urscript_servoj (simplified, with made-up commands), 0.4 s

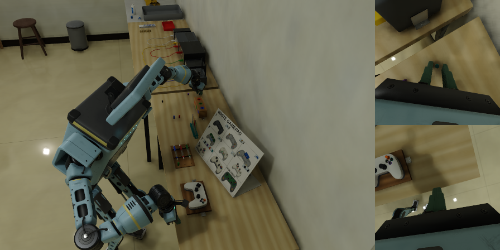R joints 86 51 -60 117 -115 85 29, 512 -215 124, 31 17 -93, 49 -87 0, 0. L joints 133 95 -146 41 -71 40 27, 193 932 22, 9 42 -90, 98 -18 2, 23. Torso joints 407. Base. Camera 834 -958 1364, -28 72 -64, 93 38 2
right: servoj([1.5032, 0.8906, -1.0419, 2.0422, -2.0031, 1.4857, 0.5086])
right: rq_move(255)
left: servoj([2.3298, 1.6667, -2.5431, 0.7230, -1.2456, 0.6995, 0.4694])
left: rq_move(202)
set_torso([0.407])
set_base([0.000, 0.000, 0.0000])

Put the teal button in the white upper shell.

left: servoj([2.3142, 1.6453, -2.5818, 0.7032, -1.1733, 0.6826, 0.4438])
set_base([0.000, 0.000, -0.0003])
